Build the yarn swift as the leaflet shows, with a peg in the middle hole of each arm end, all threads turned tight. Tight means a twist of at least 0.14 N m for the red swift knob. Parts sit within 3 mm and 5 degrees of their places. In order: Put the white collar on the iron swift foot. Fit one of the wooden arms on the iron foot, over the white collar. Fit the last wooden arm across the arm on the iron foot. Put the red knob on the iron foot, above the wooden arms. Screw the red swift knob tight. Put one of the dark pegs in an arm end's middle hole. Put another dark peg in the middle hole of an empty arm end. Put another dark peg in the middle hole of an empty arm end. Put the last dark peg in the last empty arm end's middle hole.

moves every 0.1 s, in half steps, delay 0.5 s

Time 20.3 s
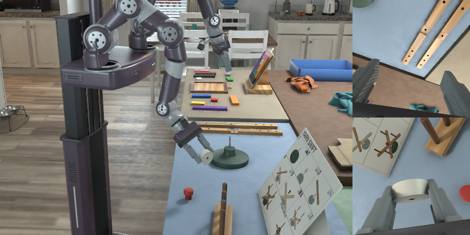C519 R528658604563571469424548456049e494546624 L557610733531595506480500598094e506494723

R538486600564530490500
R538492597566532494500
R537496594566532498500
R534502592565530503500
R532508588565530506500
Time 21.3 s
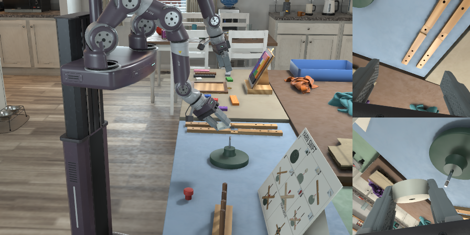C519 R549650654570571506444549566049e492542645 L557610733531595506480500598094e506494723

R507548518519508504500
R502532507
R497514500
hold
hold
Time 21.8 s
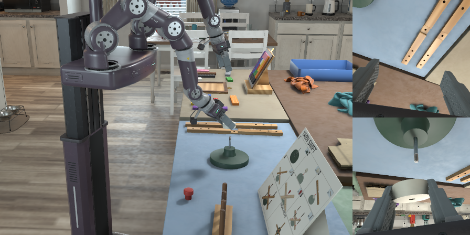C519 R556660670567571523462506592049e495555648 L557610733531595506480500598094e505494723

hold
R500504500
R501510498
R500510497
R498508499
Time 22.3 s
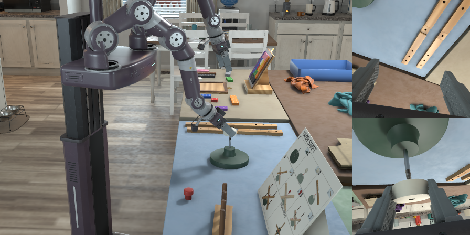C519 R557666672566570525464500593049e495560648 L557610733531595506480500598094e505494723

R497508498
R497510498
R498514499
R497518500
R497518500
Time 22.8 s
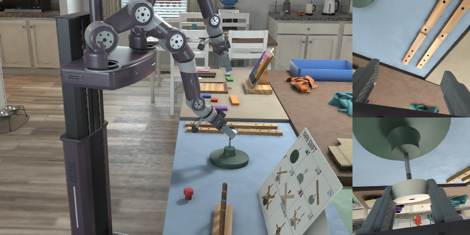C519 R557668672566570525464500593049e495562648 L557610733531595506480500598094e505494723

R497516498
R497508498
R497502498
hold
hold
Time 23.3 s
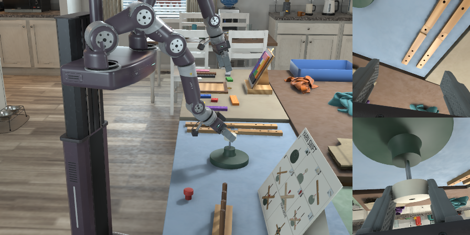C519 R557673672566570525464500593049e495566648 L557610733531595506480500598094e505494723

R498512499
R498526499
R498530499
R497526500
R497520500
R497514498
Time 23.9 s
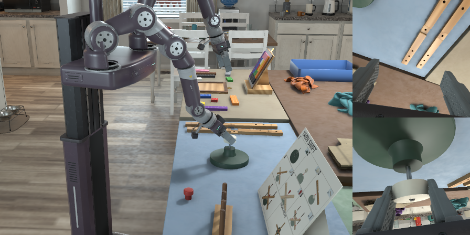C519 R557675672566570525464500593049e496569648 L557610733531595506480500598094e505494723

R498508499
hold
hold
hold
R497504498500500500523
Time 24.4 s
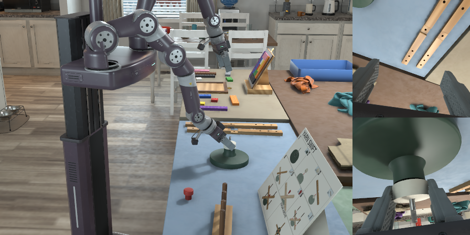C519 R557682672566570525464500593049e495576648 L557610733531595506480500598094e505494723

hold
R498500499500500500500
hold
R496494499 L496500499500500500466
R496480499 L499512502
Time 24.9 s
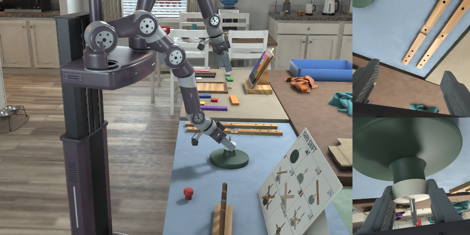C519 R557682672566570525464500593067e495576648 L557610733530595506480500598094e506494723

R498462499 L504528505500504500500
R498438496 L511550513500506500500
R492420487499502502500 L513566517500508500500
R486406472498506503500 L513582519500510497500
R478404456499508504500 L513590522500510497500
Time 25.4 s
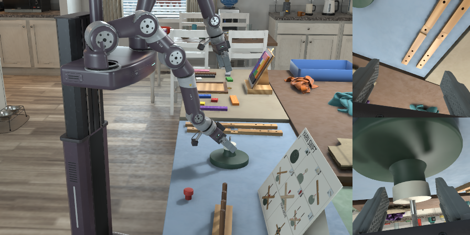C519 R557681672566571525464500593072e495575648 L557611733530595506480500598064e506495723

R468410439498510506500 L515594523501510498500
R463424428498514509500 L518594523501510498500
R458436415497518510500 L518598523501512498500
R456448408497518510500 L518596523501512498500
R452458403497520510500 L518594523501510498500
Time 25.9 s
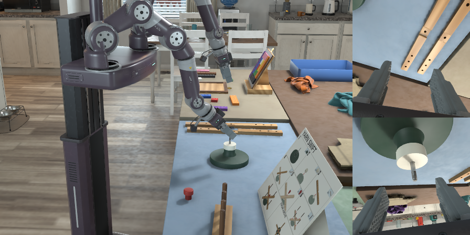C519 R554661667566572523467500594072e495553646 L561630738530595503488501599060e509515727

R448464398497524510500 L518594523501510498500
R447472397497526510500 L518596523501512498500
R445476395499528512500 L517596525501512498500
R446478394498530513500 L515586523501510498500
R446478394498532513500 L514572518501508498500
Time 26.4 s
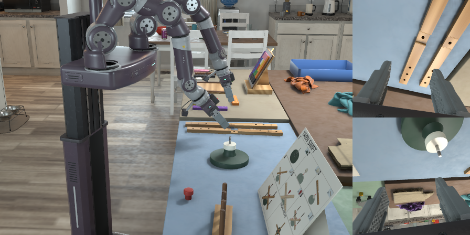C519 R544645646562577512481500598072e490532635 L566655744530595500498501600060e513541732

R445478393501532513500 L511552513501506498500
R444478394502534511500e465468450 L506532509501504498500
R444476394502536511500e465470452 L502514504
R442476393501536513500e464470454 L500504500501502498500
R444476394502536511500
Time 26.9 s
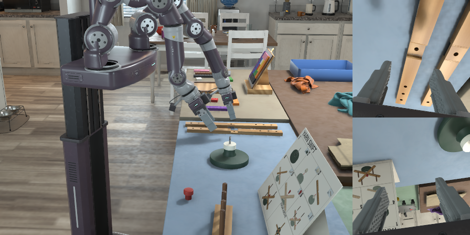C519 R531638619555584497505500600072e484521622 L571679750530595497507501600060e517566737

R442478396503538512500
R442476396503538512500
R442476396503538512500
R442476396505538511500
R442474396506538509500
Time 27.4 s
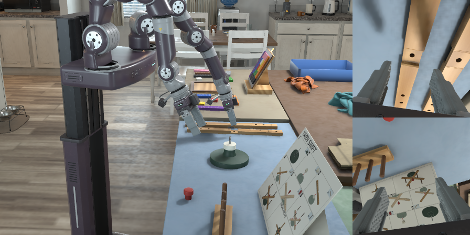C519 R517632593544589485534499594072e475513608 L572684751531595497510500600060e517572737

R445476405506534509500
R450480416506530509500
R461486434504520505500 L497498500
R470490453502514504500
R480494473
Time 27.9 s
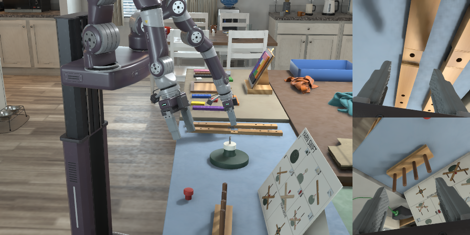C519 R504626568529593478563499578072e467508597 L572684751531595497510500600060e517572737

Re511488475
Re514488478
Re513490482
hold
hold
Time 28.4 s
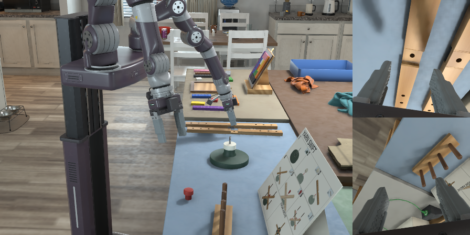C519 R497623554521595477575500566072e463506592 L572684751531595497510500600060e517572737

L506508499
L517518497
L527532497
L534540498
L532540496
L528534496
